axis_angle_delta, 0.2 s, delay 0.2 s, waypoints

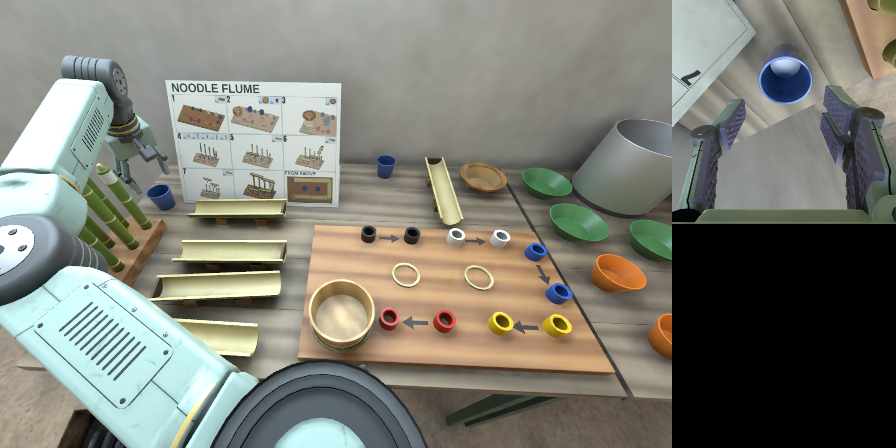R 832 373 96, 17 17 -97, -70 71 0, 70. Base. Head -8 48. Camera 234 -11 518, 66 -9 -74, -14 -99 0

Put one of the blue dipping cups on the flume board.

position: -0.2 0.0 -4.8; rotation: -0.63 -0.20 -0.75 0.4
base: 0.0 0.0 0.0
